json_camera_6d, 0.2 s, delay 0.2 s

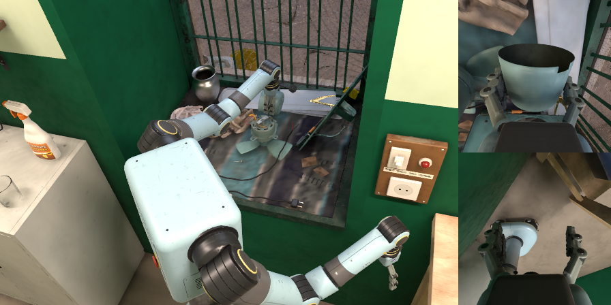R 474 377 1351, 8 69 72, 42 63 -65, 104. L 195 -221 1872, 16 44 88, 36 -86 37, 98. Camera 1342, -12 -67 -73
{"right": {"position": [0.474, 0.377, 1.351], "rotation": [0.902, -0.357, 0.243, 0.425, 0.631, -0.649], "gripper": 0.104}, "left": {"position": [0.195, -0.221, 1.872], "rotation": [-0.921, -0.258, 0.294, 0.357, -0.859, 0.366], "gripper": 0.098}}

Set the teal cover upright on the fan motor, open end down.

{"right": {"position": [0.474, 0.377, 1.352], "rotation": [0.902, -0.357, 0.243, 0.425, 0.631, -0.649], "gripper": 0.104}, "left": {"position": [0.190, -0.236, 1.854], "rotation": [-0.735, -0.619, 0.275, 0.670, -0.726, 0.156], "gripper": 0.085}}
